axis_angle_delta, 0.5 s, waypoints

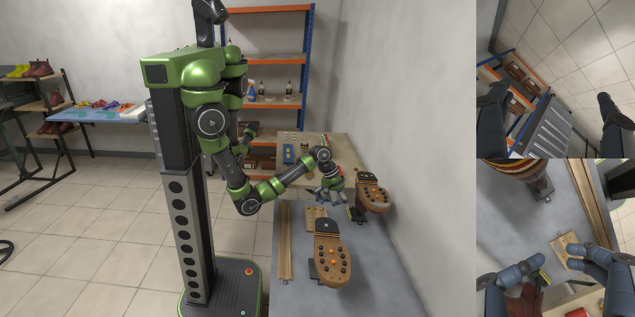R 525 -44 994, -4 2 -100, -92 39 5, 28, tips 0 -23 130, 12 22 131, -12 22 131. L 83 565 884, -2 48 -88, -70 -63 -33, 126, tips 0 75 145, 12 -74 147, -12 -74 147. Base. Camera 306 -954 1703, -16 86 -48, 99 16 -3

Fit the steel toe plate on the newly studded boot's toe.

right position: 2.9 9.9 -18.9; rotation: -0.04 -0.12 0.99 23.1; gripper: 2.8; thumb: 0.0 0.0 0.0; index: 0.0 0.0 0.0; middle: 0.0 0.1 0.0
left position: 0.0 0.0 0.0; rotation: -0.08 -0.99 -0.06 0.1
base: 0.0 0.0 0.0
